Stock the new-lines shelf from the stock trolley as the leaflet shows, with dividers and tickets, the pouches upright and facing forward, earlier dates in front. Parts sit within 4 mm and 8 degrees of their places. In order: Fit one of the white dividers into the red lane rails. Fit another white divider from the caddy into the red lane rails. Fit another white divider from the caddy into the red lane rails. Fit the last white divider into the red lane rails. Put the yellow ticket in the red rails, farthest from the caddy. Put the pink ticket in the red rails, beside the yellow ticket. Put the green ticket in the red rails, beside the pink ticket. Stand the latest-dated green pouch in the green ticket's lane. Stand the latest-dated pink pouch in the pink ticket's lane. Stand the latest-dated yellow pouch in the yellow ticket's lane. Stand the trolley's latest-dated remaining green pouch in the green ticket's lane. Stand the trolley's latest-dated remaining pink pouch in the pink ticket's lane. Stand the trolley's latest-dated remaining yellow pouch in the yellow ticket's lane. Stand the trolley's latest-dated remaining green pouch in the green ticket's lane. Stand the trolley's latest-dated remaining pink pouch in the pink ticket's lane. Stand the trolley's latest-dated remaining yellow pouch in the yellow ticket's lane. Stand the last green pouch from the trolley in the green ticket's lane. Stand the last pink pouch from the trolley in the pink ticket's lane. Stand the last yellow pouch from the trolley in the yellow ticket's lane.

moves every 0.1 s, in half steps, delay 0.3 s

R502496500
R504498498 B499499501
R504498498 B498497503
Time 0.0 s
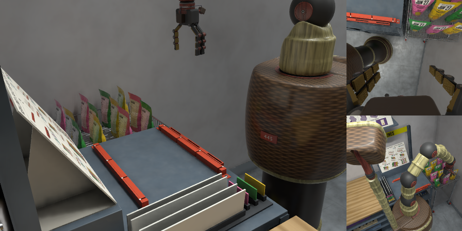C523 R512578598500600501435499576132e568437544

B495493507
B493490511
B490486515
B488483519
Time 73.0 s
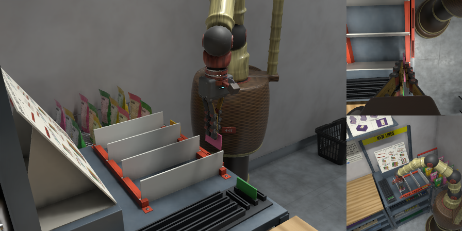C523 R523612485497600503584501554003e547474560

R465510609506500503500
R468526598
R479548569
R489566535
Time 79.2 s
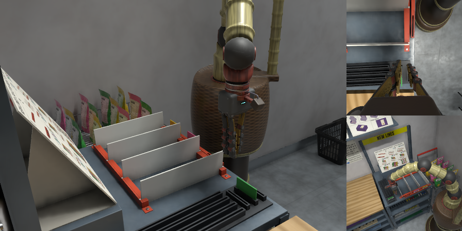C523 R541617452499600501583500555017e553489536

R502540490
R497518503
R497500506
hold
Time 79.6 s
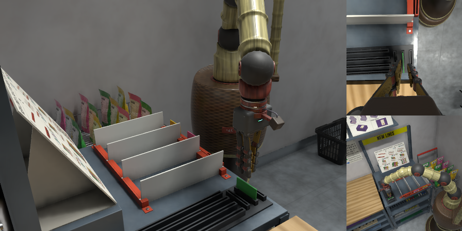C523 R546626440500600501583499556017e554498528

hold
hold
hold
R497498503
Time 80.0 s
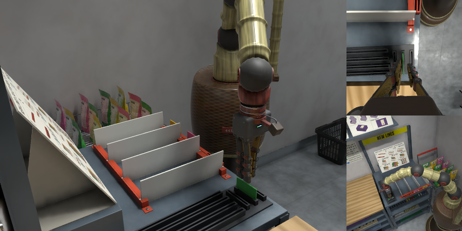C523 R546627440500600501583500556017e554498528

R496498501
hold
hold
hold
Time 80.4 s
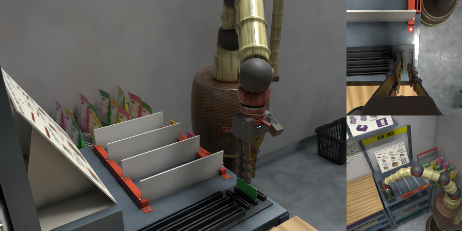C523 R546627440500600500583500556017e554498528

R498512504
R498530504
R498542504
R497538503
R497522503
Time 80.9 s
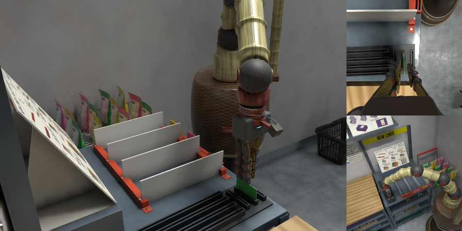C523 R546629440500600500583500556017e554500526

hold
hold
R498496504499500499483
hold
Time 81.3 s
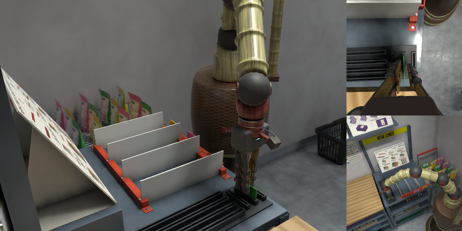C523 R545636440500600501583500556017e553503525

hold
hold
hold
hold
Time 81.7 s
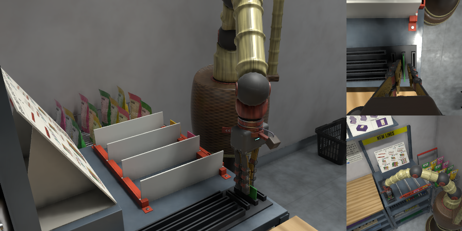C523 R545636440501600500583499556010e553502525

hold
hold
R499492501
R500472503
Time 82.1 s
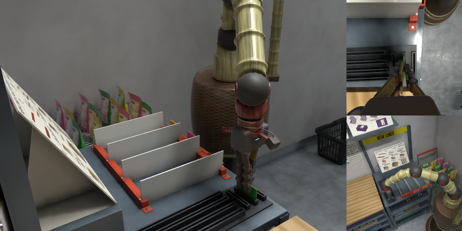C523 R545636440500600500583500556003e553502525

R500446503
R498416504
R495402513
R486408538501500501500
R478430567
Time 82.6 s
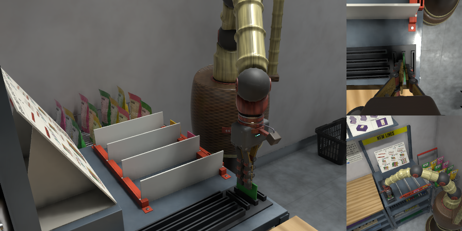C523 R546629440500600500583500556003e553497528

R470462591504502502500
R465484604506504503500
R462498609508504503500
R464498608507502504500
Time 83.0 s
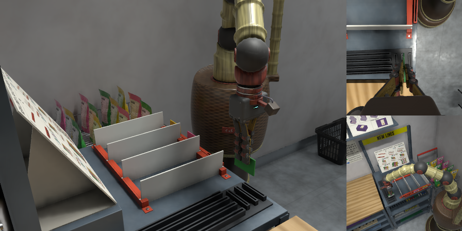C523 R542613451499600500583501556003e553485540

R465498609507502504500
R467502608507504504500
R468516598
R472534581504502502500
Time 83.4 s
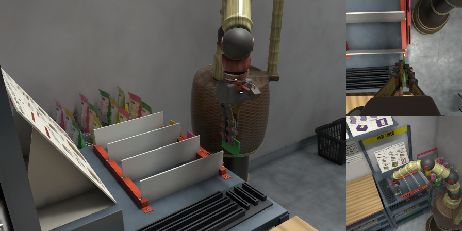C523 R535613473497600504584501554003e551477552

R481554553
R489564527
R497564508
R499552501
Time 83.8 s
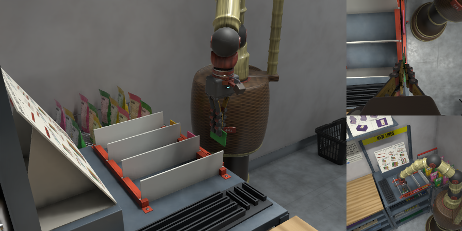C523 R530617488496600506585500553003e549475558

R500528503
hold
hold
hold
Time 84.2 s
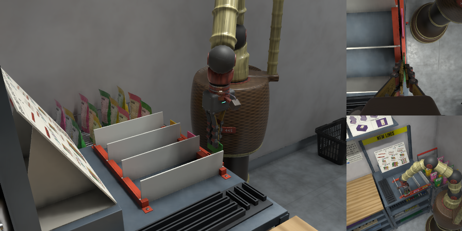C523 R530630490496600507585500553003e548481552

hold
R500502503501500499500
R500506503
R500508503
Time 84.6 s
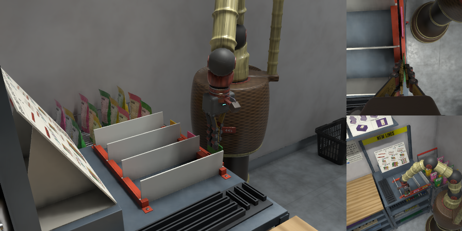C523 R530630490496600506585500553003e548480553

R500506503499500499500
R500504503
hold
R500502500
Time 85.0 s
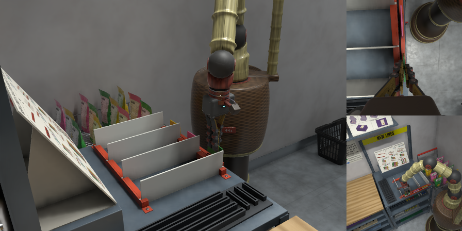C523 R530632490496600507585499553003e547481551

R501502499
R501506501497500497500
R498508504493500496500
R497512508492500494500
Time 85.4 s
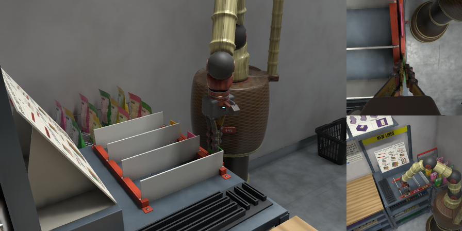C523 R530633490497600506585499552003e547482551

R497512508490500493500
R498508507
hold
hold
